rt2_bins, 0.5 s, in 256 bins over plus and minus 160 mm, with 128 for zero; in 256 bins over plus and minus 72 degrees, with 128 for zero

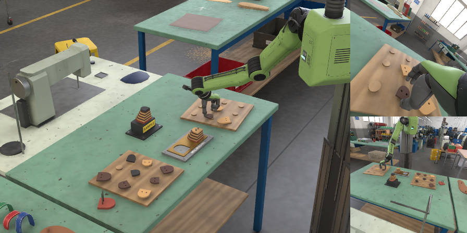R 328 -554 47, -3 -4 -100, -78 -62 5, 50, tips 15 14 125, 24 79 125, 6 79 126, -10 41 66. Base. Camera 913 1591 1283, -16 -85 -49, -98 19 -1

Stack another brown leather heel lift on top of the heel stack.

0 128 128 115 130 128 127 123 128 128 128 128 128 128 128 128 128 128 128 128 128 128 128
